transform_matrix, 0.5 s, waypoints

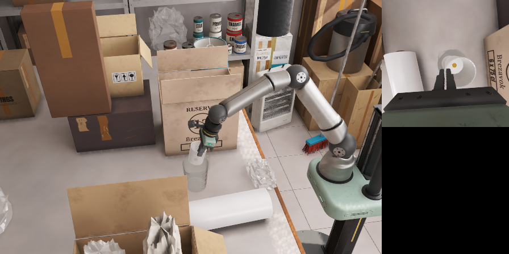R 663 -49 239, 32 -6 -95, -2 -100 6, 4. Base. Camera 835 1185 1372, -9 -78 -62, -99 12 -2
matrix: 0.947 -0.023 0.319 0.663 -0.004 -0.998 -0.061 -0.049 0.320 0.057 -0.946 0.239; gripper: 0.004
base: 0.000 0.000 0.000

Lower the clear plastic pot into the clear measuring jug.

matrix: 0.980 -0.023 0.199 0.674 -0.011 -0.998 -0.060 -0.054 0.200 0.056 -0.978 0.144; gripper: 0.005
